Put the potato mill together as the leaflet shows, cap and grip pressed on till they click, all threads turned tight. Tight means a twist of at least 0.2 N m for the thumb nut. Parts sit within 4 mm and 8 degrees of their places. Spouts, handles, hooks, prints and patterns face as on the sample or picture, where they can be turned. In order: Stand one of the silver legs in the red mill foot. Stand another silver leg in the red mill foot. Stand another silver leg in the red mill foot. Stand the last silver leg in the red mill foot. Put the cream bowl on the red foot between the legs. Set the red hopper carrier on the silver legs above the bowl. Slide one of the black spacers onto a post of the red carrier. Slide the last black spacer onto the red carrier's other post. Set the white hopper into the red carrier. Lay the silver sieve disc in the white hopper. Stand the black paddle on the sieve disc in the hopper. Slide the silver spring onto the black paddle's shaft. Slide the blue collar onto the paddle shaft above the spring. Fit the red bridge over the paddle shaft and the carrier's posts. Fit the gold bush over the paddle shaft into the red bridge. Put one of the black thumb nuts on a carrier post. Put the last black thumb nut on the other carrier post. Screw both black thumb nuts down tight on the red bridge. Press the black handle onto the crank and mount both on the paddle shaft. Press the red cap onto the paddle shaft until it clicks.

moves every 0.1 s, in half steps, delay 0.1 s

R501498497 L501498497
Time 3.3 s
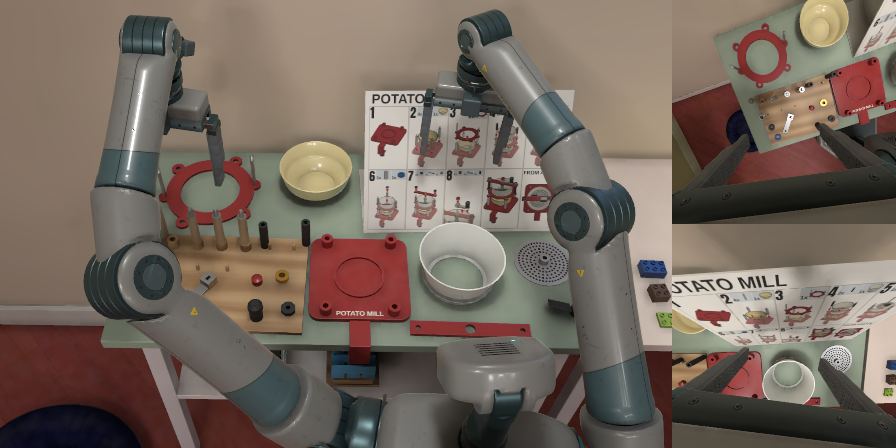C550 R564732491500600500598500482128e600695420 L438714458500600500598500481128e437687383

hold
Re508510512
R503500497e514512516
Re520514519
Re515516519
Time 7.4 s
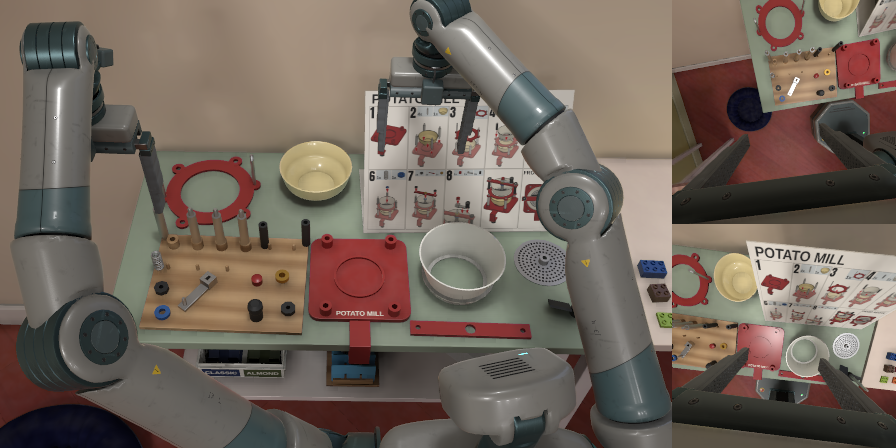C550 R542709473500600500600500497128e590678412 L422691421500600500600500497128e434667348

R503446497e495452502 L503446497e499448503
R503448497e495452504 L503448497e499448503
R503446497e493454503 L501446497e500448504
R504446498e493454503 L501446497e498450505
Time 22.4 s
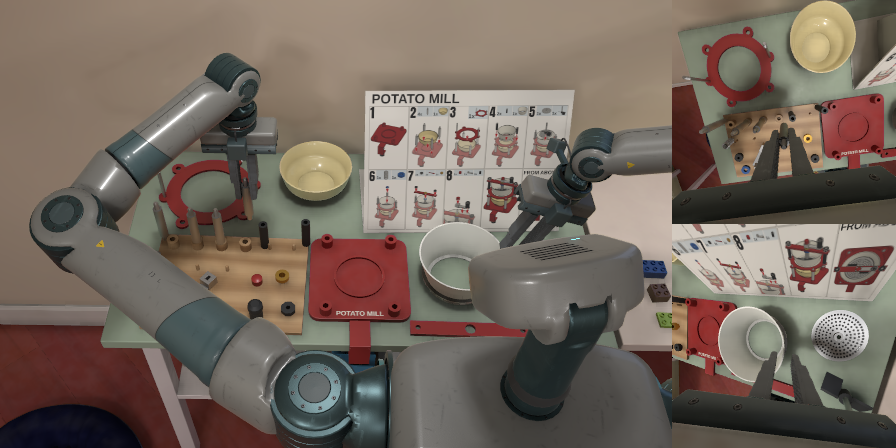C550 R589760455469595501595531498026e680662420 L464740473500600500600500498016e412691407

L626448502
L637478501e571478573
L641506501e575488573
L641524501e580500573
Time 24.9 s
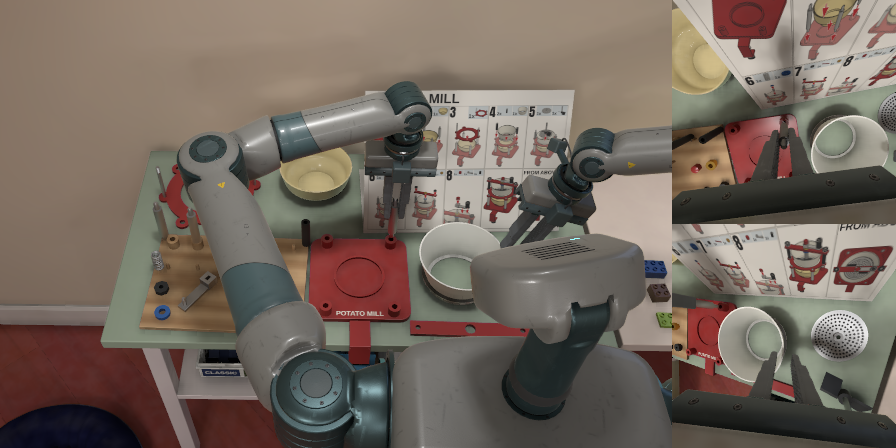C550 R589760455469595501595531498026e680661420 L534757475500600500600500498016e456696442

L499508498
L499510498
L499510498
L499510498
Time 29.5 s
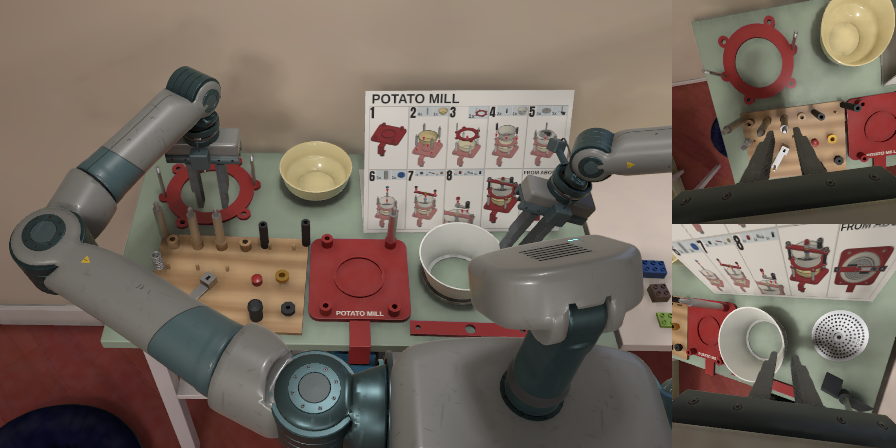C550 R589760455469595501595531498026e680662420 L446749474500600499600500498034e406693399

hold
hold
hold
L504496498
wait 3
L503514497e500500500
L503534497
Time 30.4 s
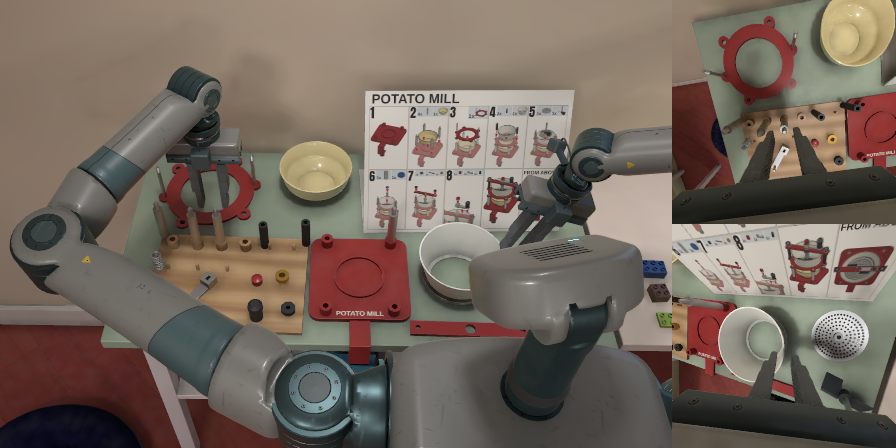C550 R589760455469595501595531498026e680662420 L446749474500600499600500498034e406693399

L503556497
L501568497
L501566497
L501552497502500499500
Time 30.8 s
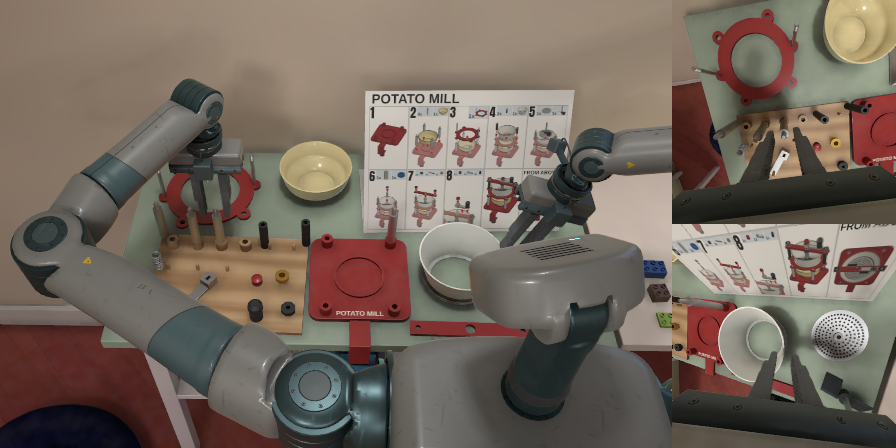C550 R589760455469595501595531498026e680662420 L446757474500600499600500498034e406695399

L501530497
hold
hold
L504498498500500500474
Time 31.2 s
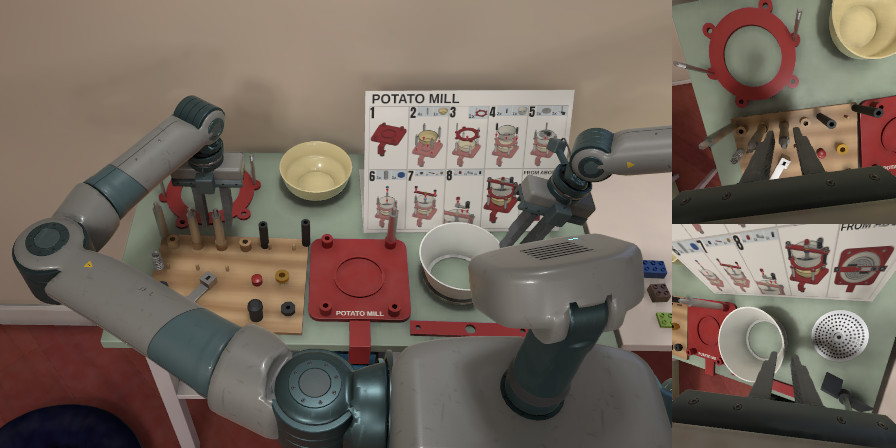C550 R589760455469595501595531498026e680661420 L446764474500600500600500498034e406697398

hold
hold
hold
hold
L501496497
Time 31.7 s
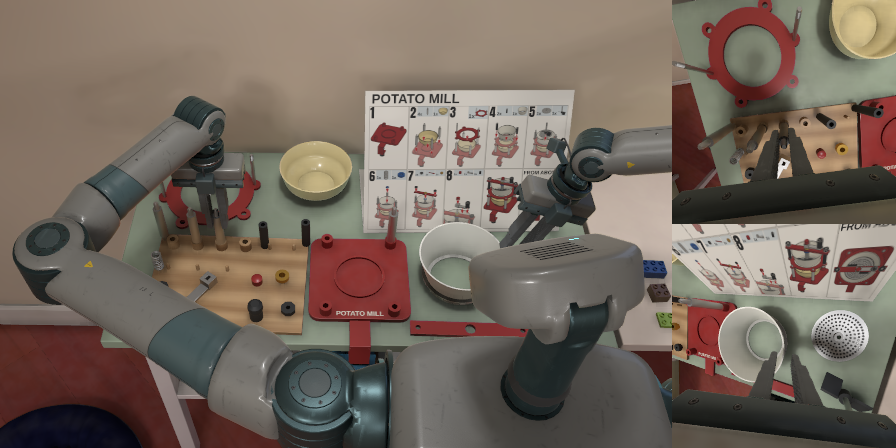C550 R589760455469595501595531498026e680661420 L446764474500600500600500498016e406697399

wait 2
L501478497
L504460498
L509448496
L522450490
L548460476e507482510
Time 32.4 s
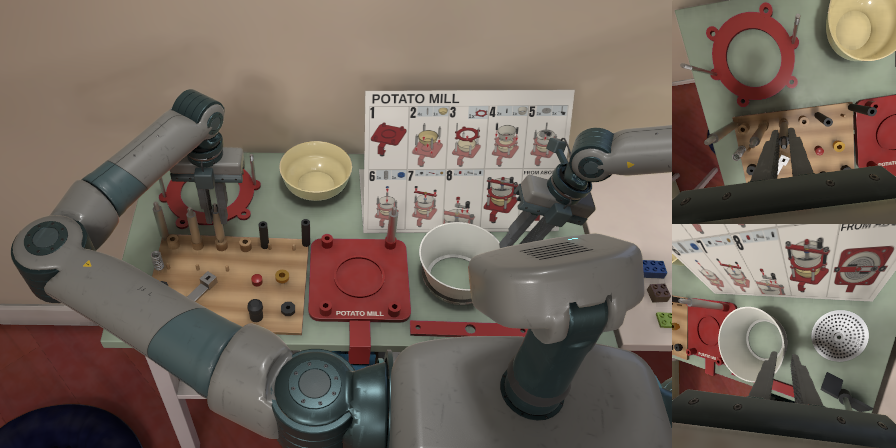C550 R589760455469595501595531498026e680661420 L446760473500600500600500498016e406696399

L576468465e508486514
L602478453e515486524
L616482447
L623488442
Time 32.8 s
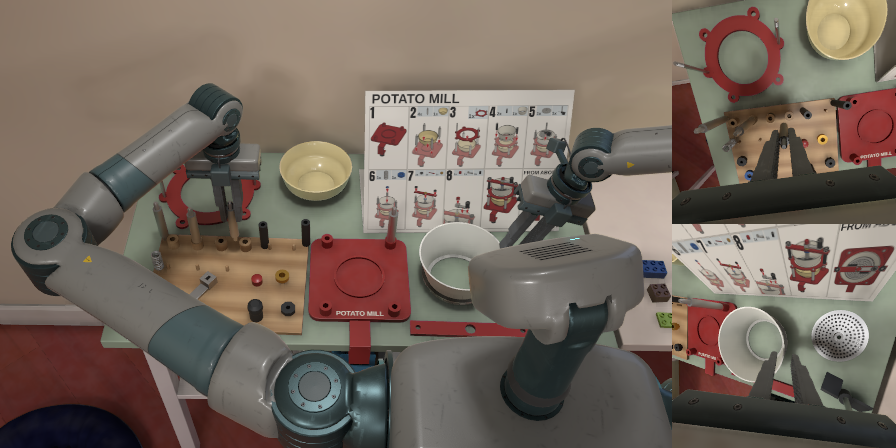C550 R589760455469595501595531498026e680662420 L457754469500600500600500498016e407693400

L625490441
L626492440
L626494440
L627496442e554488565
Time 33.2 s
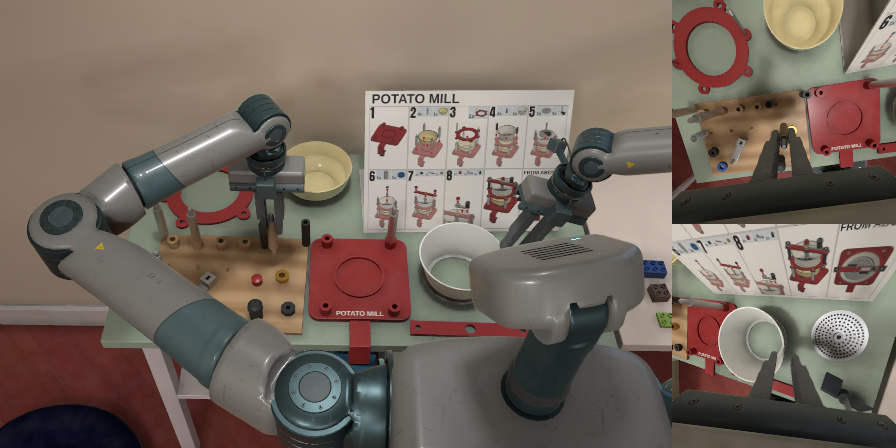C550 R589760455469595501595531498026e680662420 L477753459500600500600500498016e411692407

L627498442
L627500442
L626500440
L626502440
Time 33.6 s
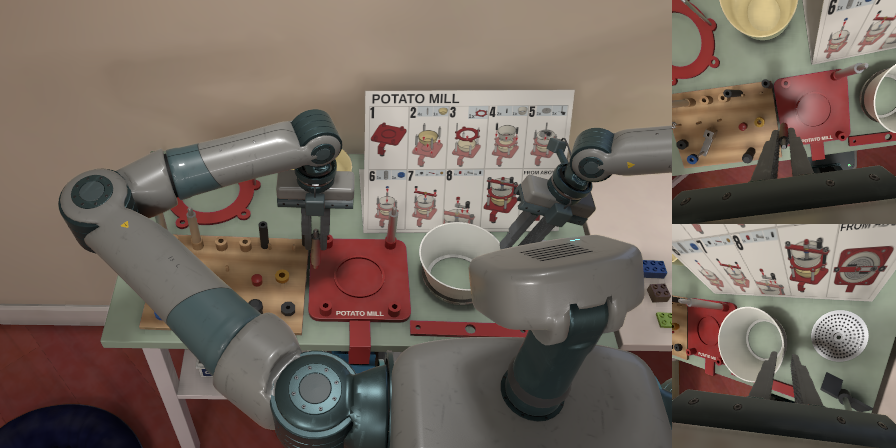C550 R589760455469595501595531498026e680662420 L498753450500600500600501498016e420690418

L625506441
L623510442
L617512444e603496572
L597516453
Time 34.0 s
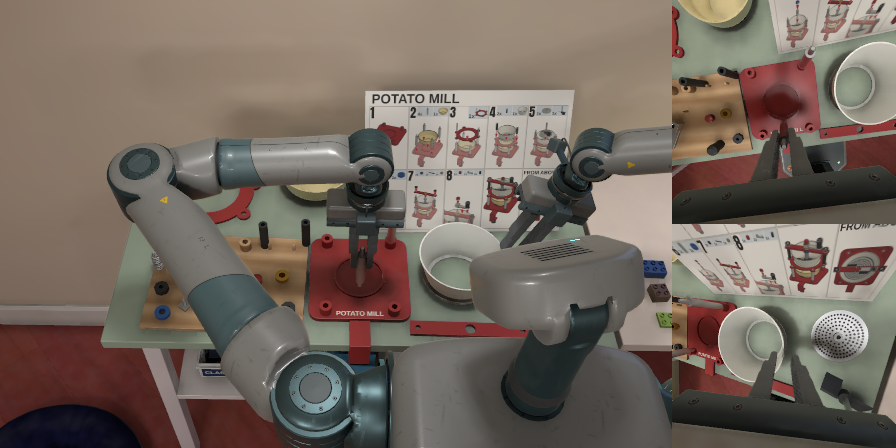C550 R589760455469595501595531498026e680662419 L519754440500600500600500498016e435690431

L572518465
L541514479
hold
hold
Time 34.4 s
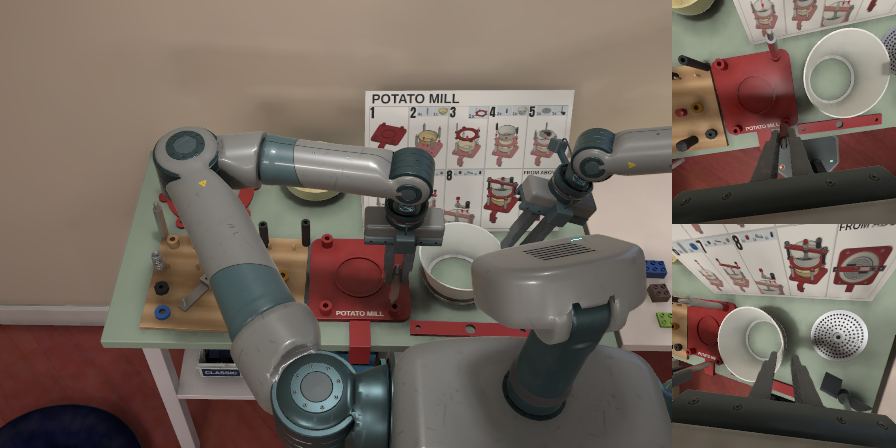C550 R589760455469595501595531498026e680662420 L533757434500600500600500498016e448690439

hold
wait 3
L497498499
L497500499
hold
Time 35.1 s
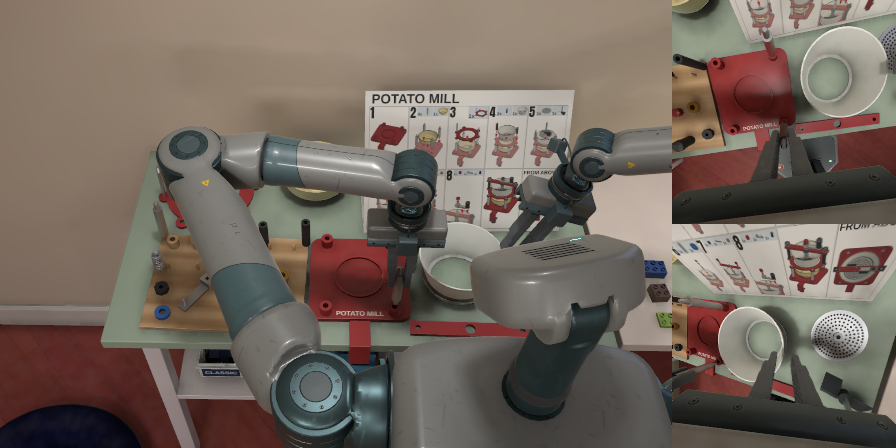C550 R589760455469595501595531498026e680662420 L533757434500600500600500498016e449690439

hold
L499498498
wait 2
L499500498
L499504498
L499508498
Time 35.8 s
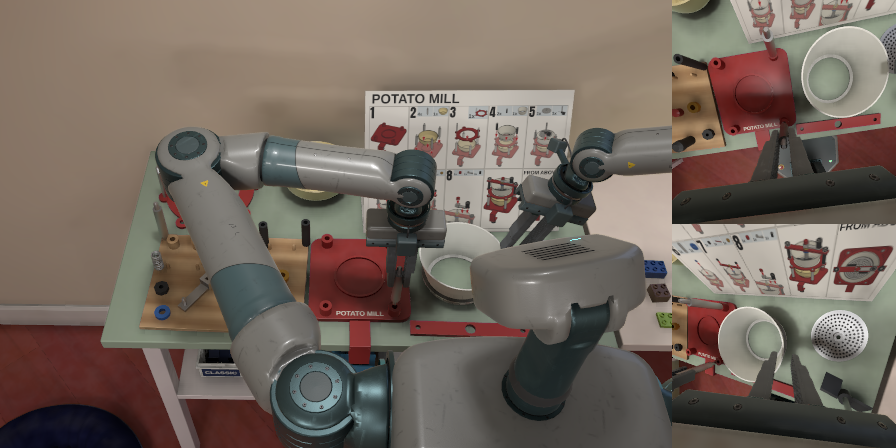C550 R589760455469595501595531498026e680662420 L533757434500600500600500498016e449690439

L499510498
L501512497
L501512497
L501512497
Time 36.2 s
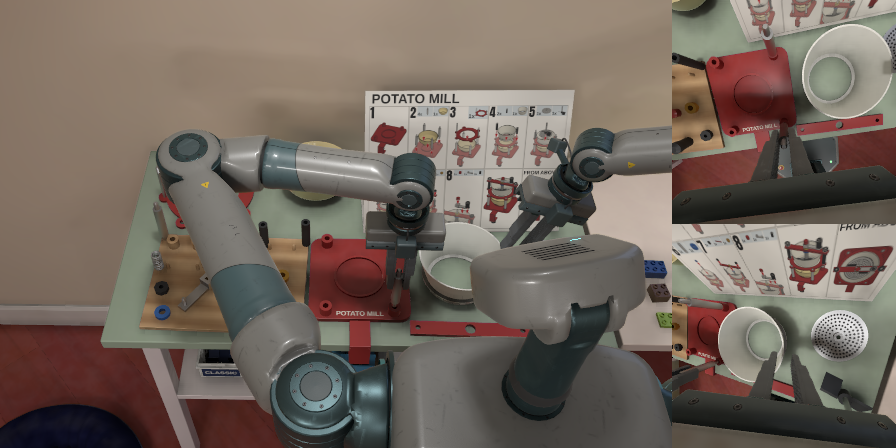C550 R589760455469595501595531498026e680662420 L533759434500600500600500498016e449691439

L499510498
L499510498
L499510498
L499512498
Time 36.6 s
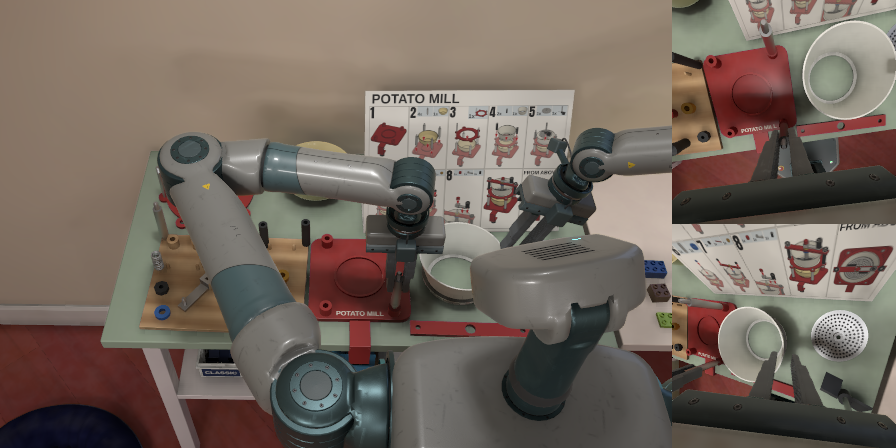C550 R589760455469595501595531498026e680662420 L533762434500600500600500498016e449693439

L499512498
L499510498
hold
hold
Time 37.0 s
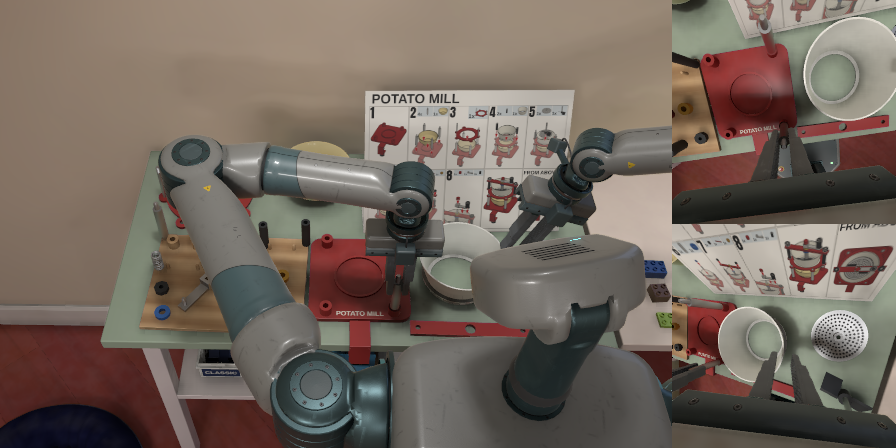C550 R589760455469595501595531498026e680662420 L533764434500600500600500498016e449695439

hold
L499498498500500500518
hold
hold
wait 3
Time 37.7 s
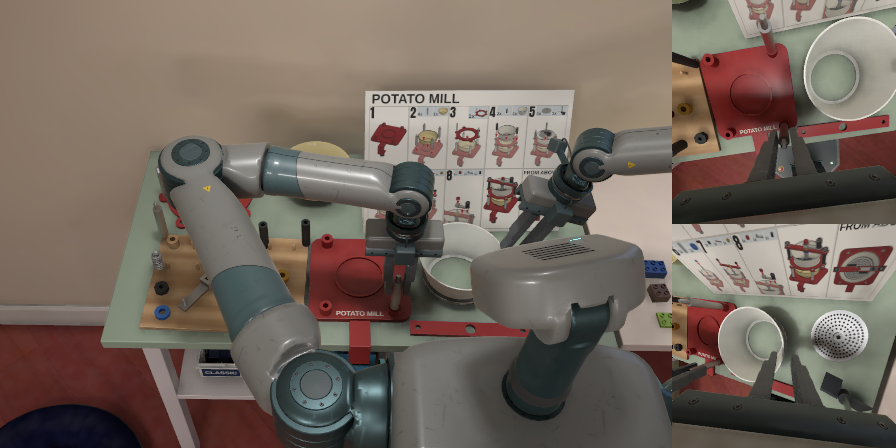C550 R589760455469595501595531498026e680662420 L533764434500600500600500498035e449695439

L499488498
L499468498
L497440499
L496410500
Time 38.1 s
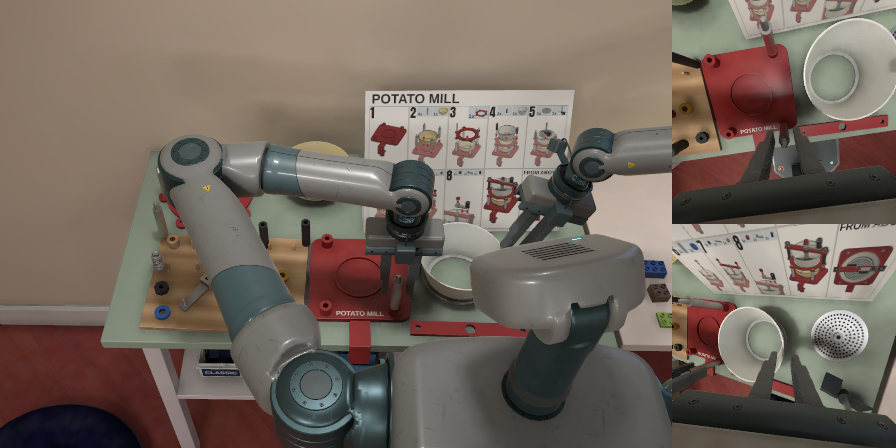C550 R589760455469595501595531498026e680662420 L533762434500600500600500498034e449694439

L488386503
L478374506
L465372510
L450376516
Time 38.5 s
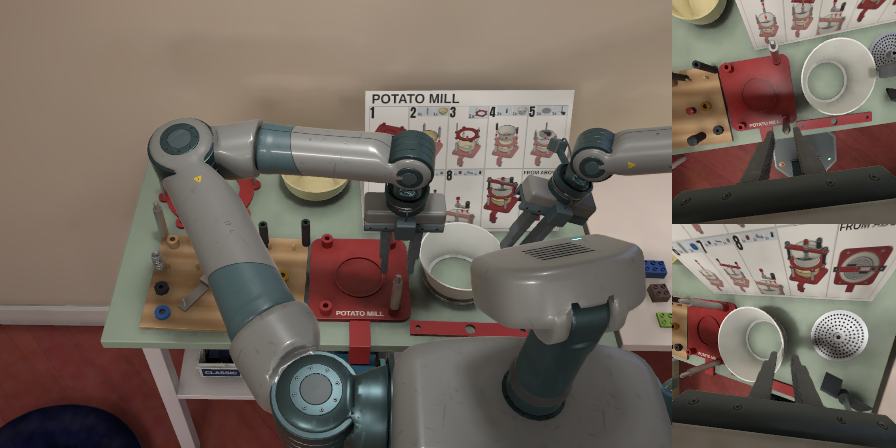C550 R589760455469595501595531498026e680662420 L531745435500600500600500498034e447683437

L434386524
L417400529e436458446
L400420537
L388442543
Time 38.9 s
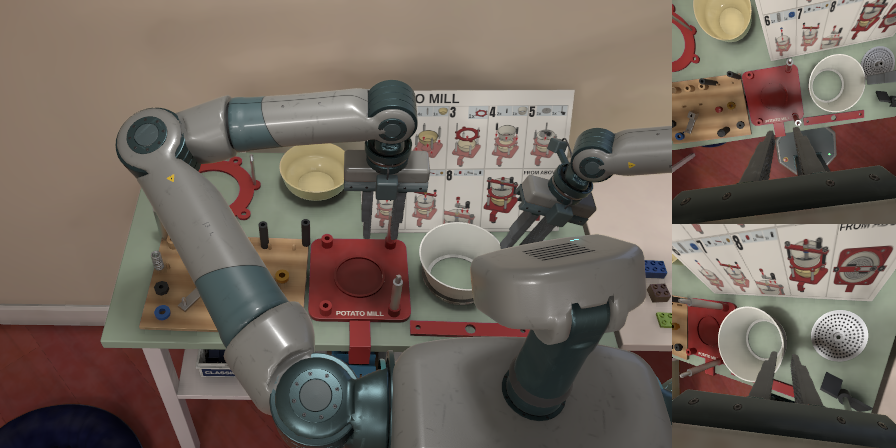C550 R589760455469595501595531498026e680662420 L522726439500600500600500498034e438674430

L379464544501500502500e422494430
L376482546e425498429
L374496547
L374510547
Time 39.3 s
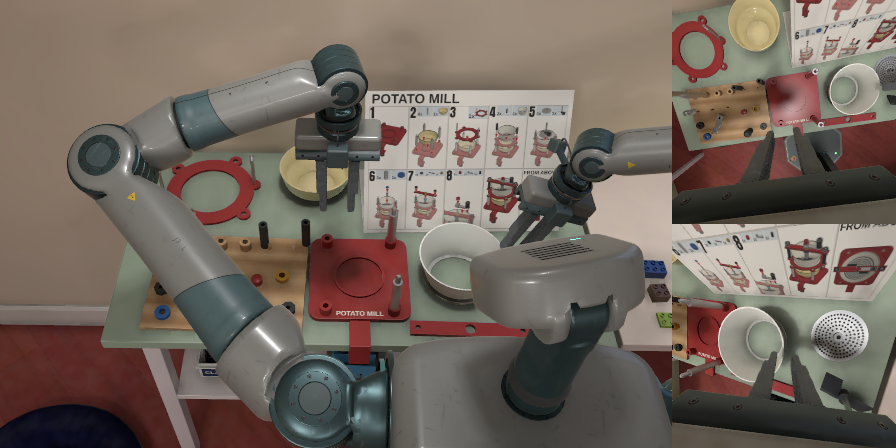C550 R589760455469595501595531498026e680662420 L502719446500600500600500498034e425672418

L375522549
L377532548
L378538547
L380544546e462532456
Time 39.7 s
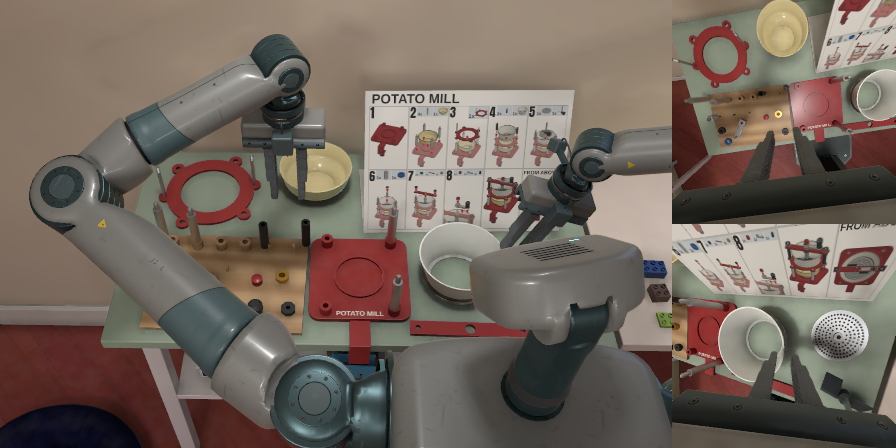C550 R589760455469595501595531498026e680662420 L481721455501600499600499498034e414678408

L381548543
L384554544
L388558543
L390564544
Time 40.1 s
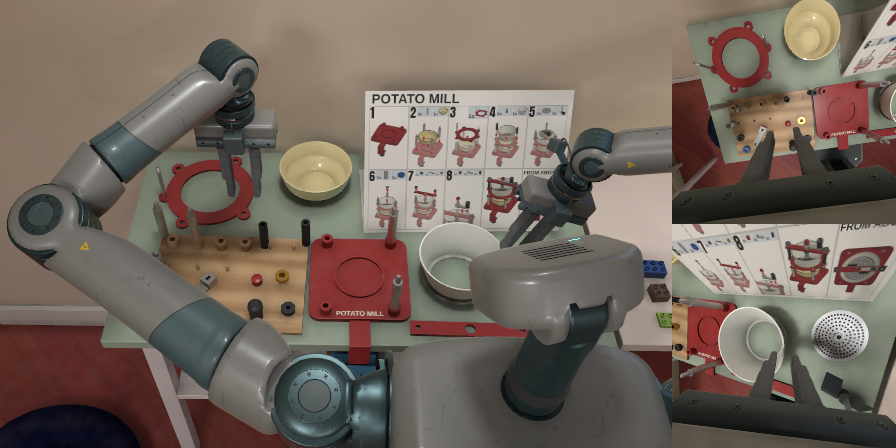C550 R589760455469595501595531498026e680662420 L461729463501600499600499498034e408683400

L393566540
L398570540
L412566534
L433558526
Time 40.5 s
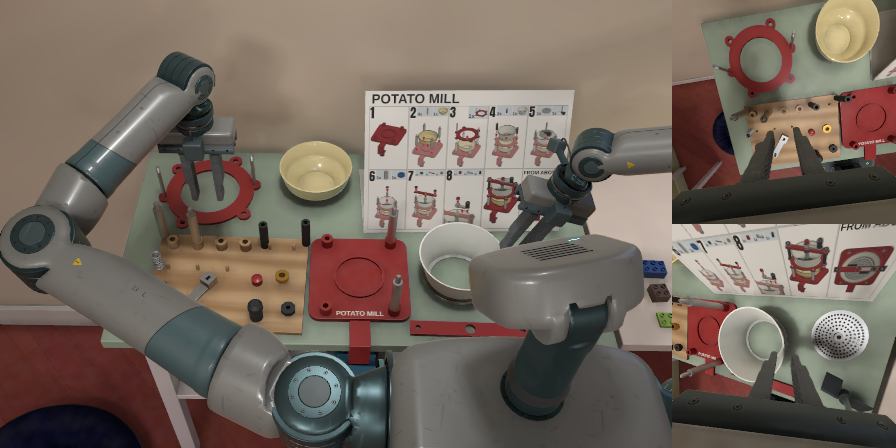C550 R589760455469595501595531498026e680662420 L443741470501600499600499498034e405689396

L457542517
hold
hold
hold
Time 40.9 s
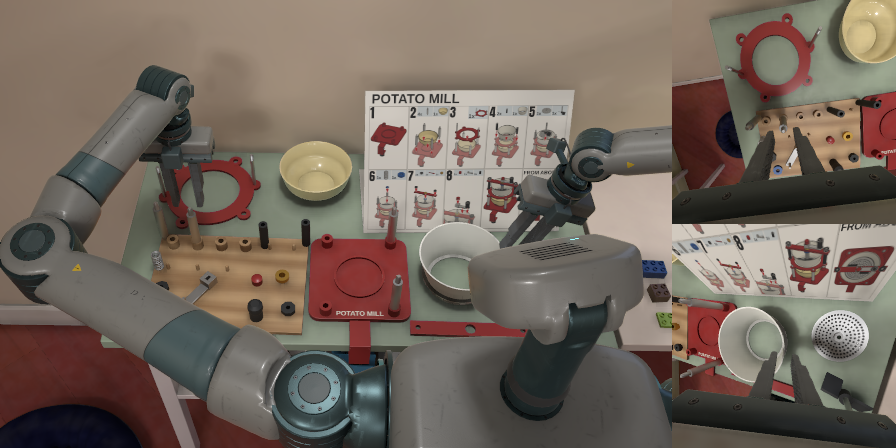C550 R589760455469595501595531498026e680662420 L433749474500600500600500498034e404692395

hold
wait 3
L505496498
hold
hold
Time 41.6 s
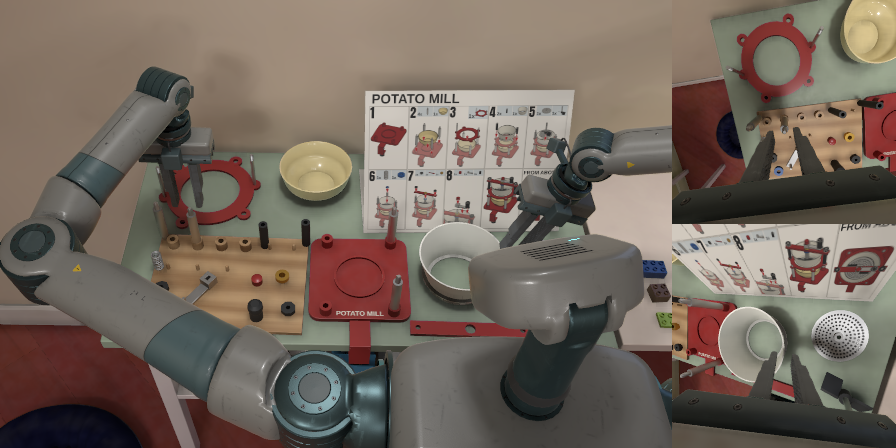C550 R589760455469595501595531498026e680662420 L433749474500600500600500498034e404692395

hold
hold
L501514497
L501534497e501506502
L501556497e499510498
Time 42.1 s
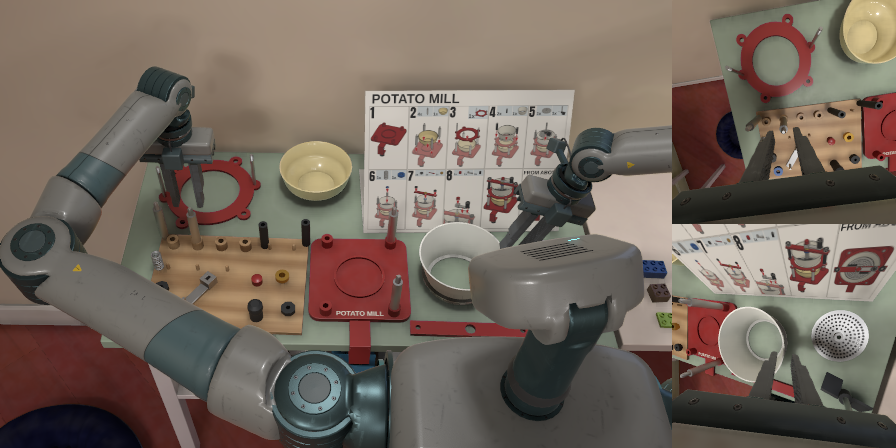C550 R589760455469595501595531498026e680662420 L434750474500600500600500498034e404693395

L501568497
L501564497
L501550497
L502530499
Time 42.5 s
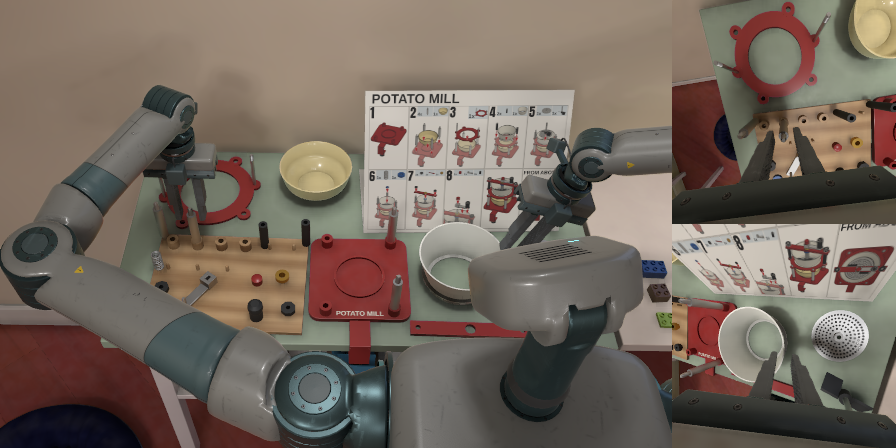C550 R589760455469595501595531498026e680662419 L434760474500600500600500498034e403695394

hold
L502502499
L502498499500498500474
hold
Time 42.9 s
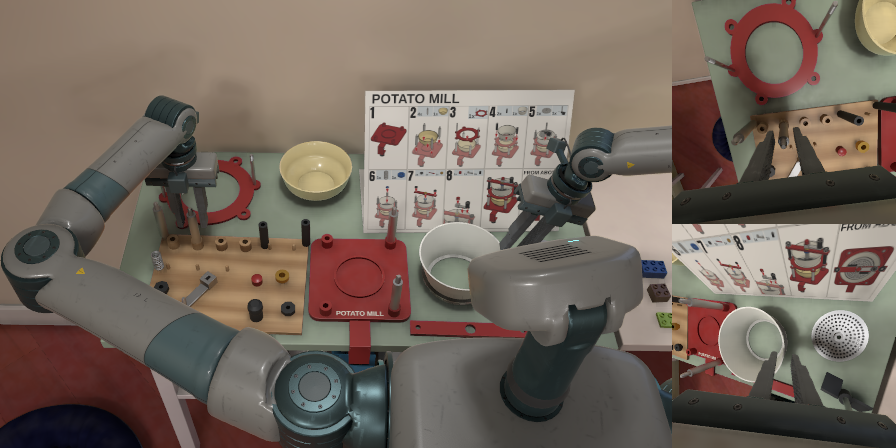C550 R589760455469595501595531498026e680662419 L434764474500600500600500498034e403696394

hold
hold
hold
L501496497
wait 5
L501496497
hold
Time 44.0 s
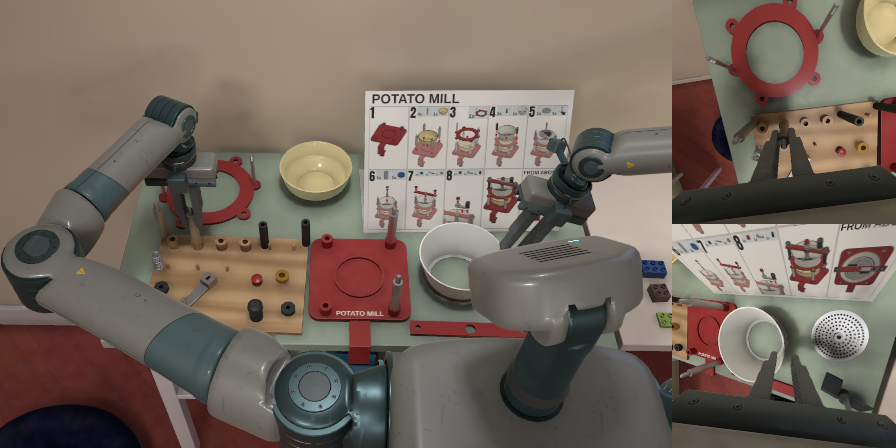C550 R589760455469595501595531498026e680662419 L433764474500600500600500499016e403696394

hold
L502478499
L504460498
L508446498
L518442496
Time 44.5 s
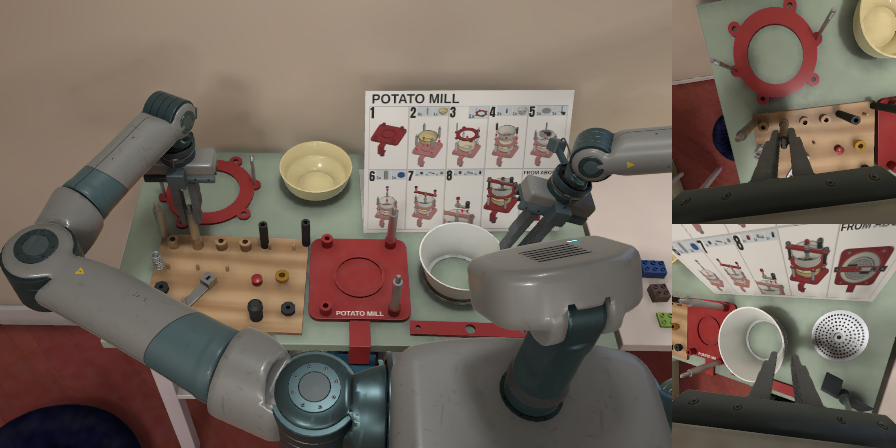C550 R589760455469595501595531498026e680662419 L433761474500600500600500499016e403696394

L543440498
L571436501
L595436501
L613438501
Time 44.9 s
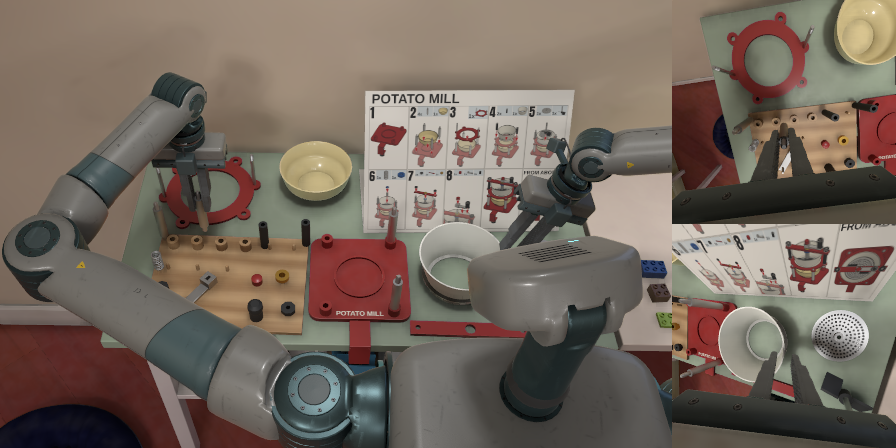C550 R589760455469595501595531498026e680662419 L441751474500600500600500499016e405693397

L621444500e540470559
L625450500
L628458501
L630464500
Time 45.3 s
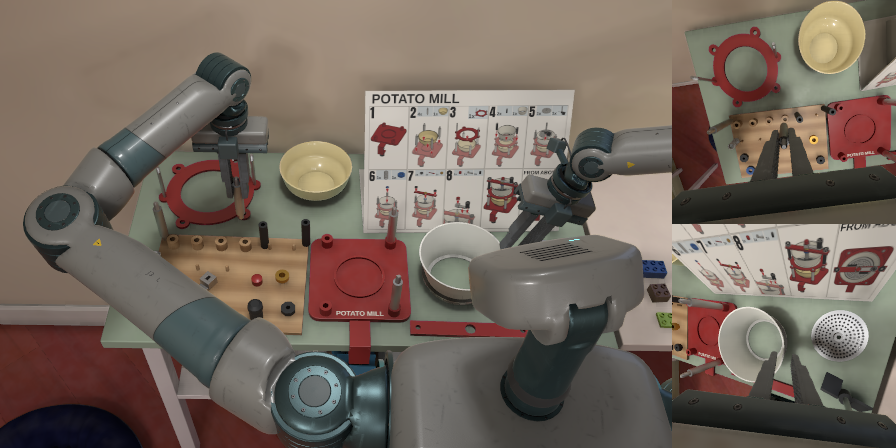C550 R589760455469595501595531498026e680662419 L461742475499600500600501499016e410688405

L632476501
L632488501e566486571
L630510500e567492568
L622532501
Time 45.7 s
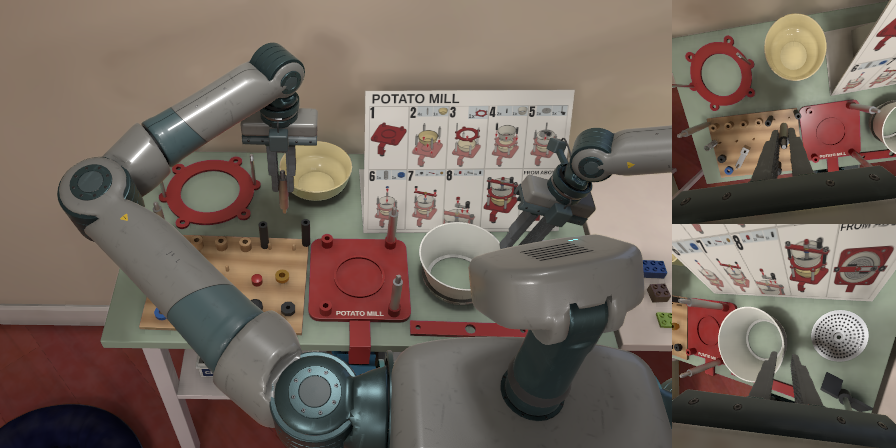C550 R589760455469595501595531498026e680662420 L482739475499600500600501499016e420685417

L601560500
L577582500
L547582498
L523570498
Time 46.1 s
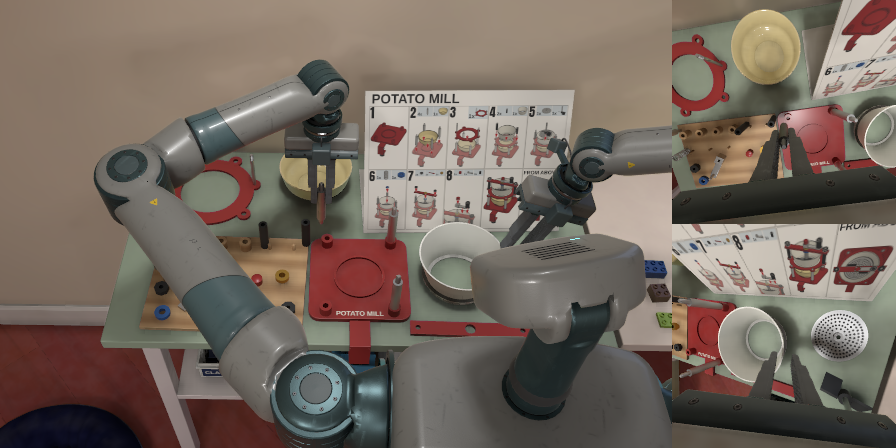C550 R589760455469595501595531498026e680662420 L499749475499600499600501499016e430687426

L510542498
hold
hold
hold
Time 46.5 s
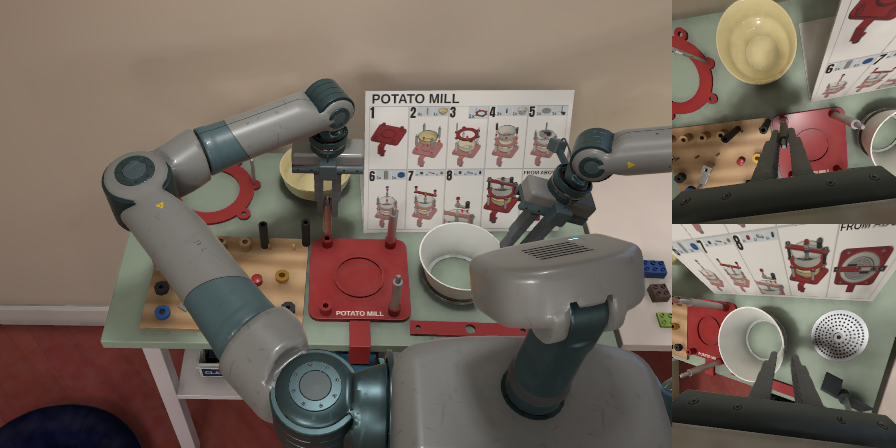C550 R589760455469595501595531498026e680661420 L501757475500600500600500499016e431692427

hold
L499498498
hold
L497500499
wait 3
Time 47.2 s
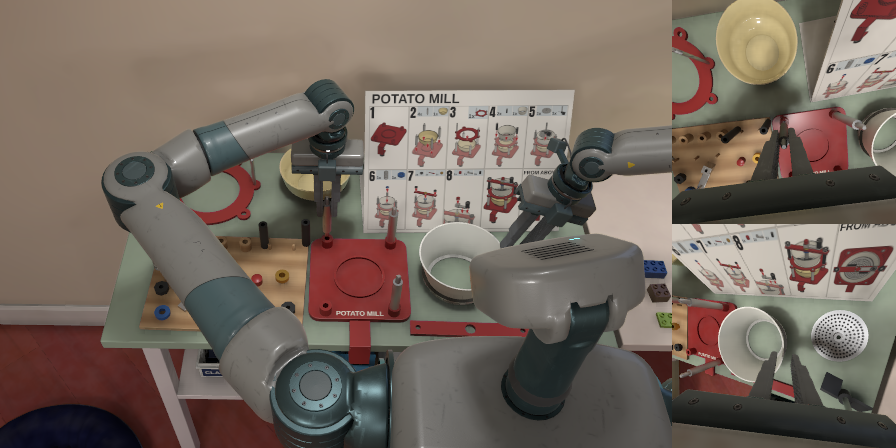C550 R589760455469595501595531498026e680661420 L500757476500600500600500499016e431693427

hold
L501502497
L499506498
L499510498
L499510498
L501510497
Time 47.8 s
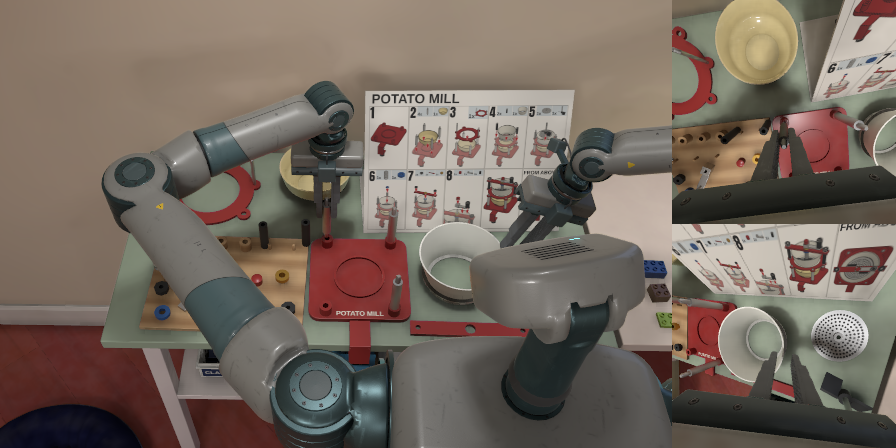C550 R589760455469595501595531498026e680661420 L500758476500600500600500499016e431693427

L501510497
L501512497
L501512497
L499512498
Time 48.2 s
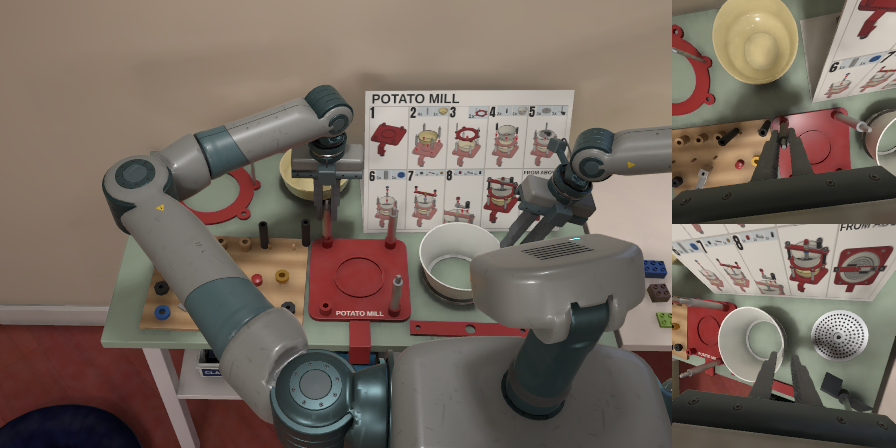C550 R589760455469595501595531498026e680661420 L501760476500600500600500499016e430694427

L499512498
L499510498e503502503
L499510498501500502500e503500503
L499506498
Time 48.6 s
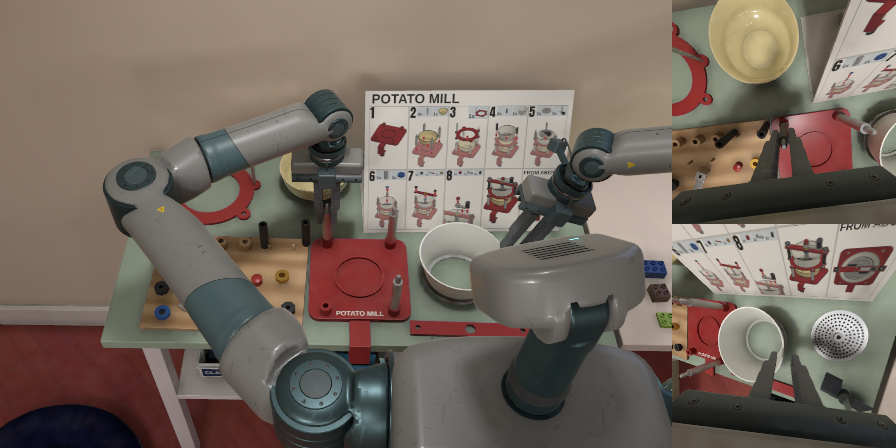C550 R589760455469595501595531498026e680661420 L500763476500600500600500499016e430695427

hold
hold
hold
L499498498500500500518
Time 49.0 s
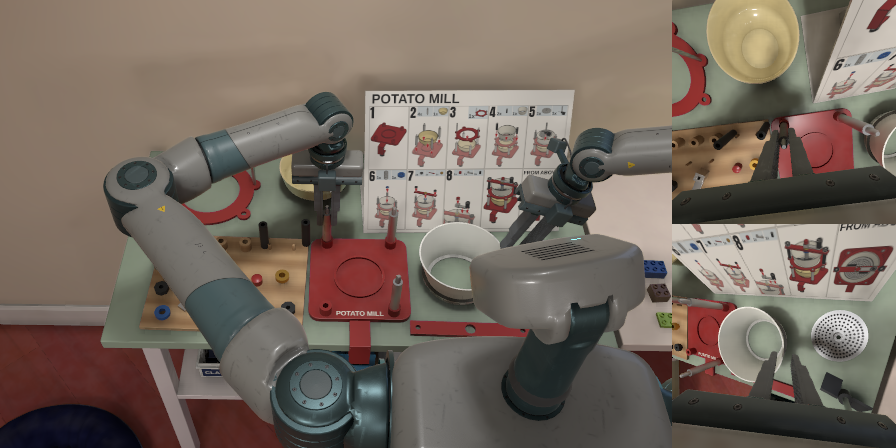C550 R589760455469595501595531498026e680662420 L501764476500600500600500499016e430695427

hold
hold
hold
L501494497
L501476497
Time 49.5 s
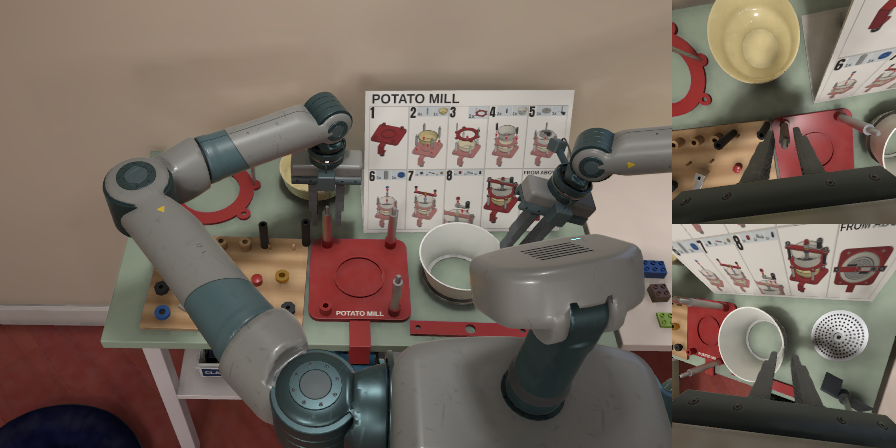C550 R589760455469595501595531498026e680662420 L500764476500600500600500499034e430695427

L499452498
L495418498
L488392497
L472374497
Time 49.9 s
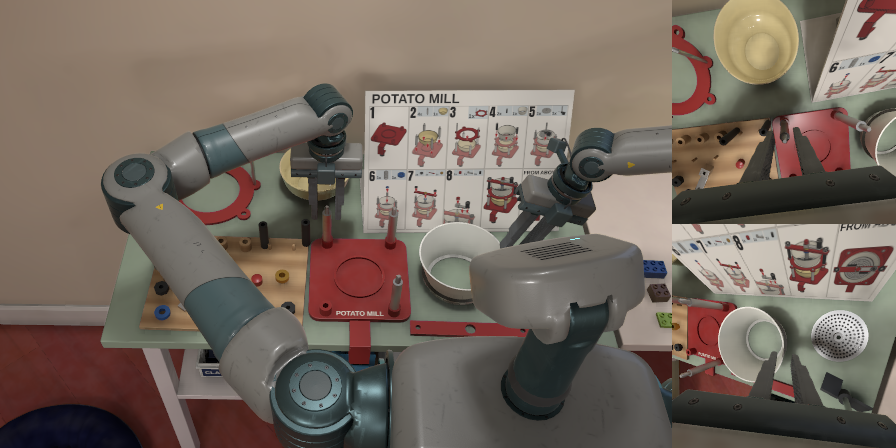C550 R589760455469595501595531498026e680662420 L500757476500600500600500499034e430692427

L457372498e486438480
L431382499
L412396501
L390420500
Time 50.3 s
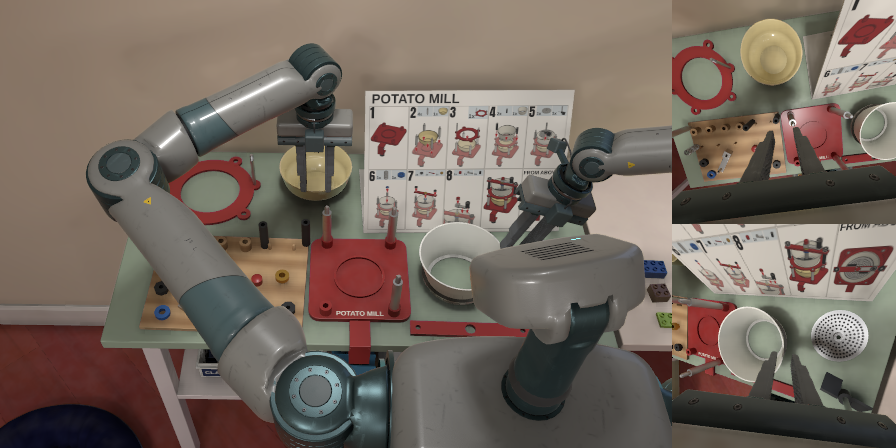C550 R589760455469595501595531498026e680662420 L494737476500600500600500499034e428683423

L375446500
L366472500
L362494502e451508446
L362512502501500502500
